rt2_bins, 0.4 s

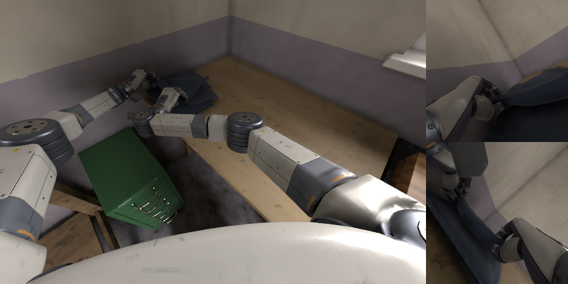R 677 57 68, 56 -47 -68, 67 -22 71, 2, tips 18 45 121, 18 63 126, 4 60 126, -13 53 122, -28 55 109. L 837 170 67, 54 -54 -65, -58 31 -75, 2, tips 22 -42 123, 28 -60 126, 3 -58 125, -12 -52 120, -28 -54 109. Base. Head -9 54. Camera 123 -11 489, 58 -9 -81, -15 -99 0

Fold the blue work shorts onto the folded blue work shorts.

0 125 132 127 126 127 126 255 128 128 128 128 128 128 128 128 128 128 128 128 128 128 128 125 132 127 126 128 124 255 128 128 128 128 128 128 128 128 128 128 128 128 128 128 128 128 128 128 128 128
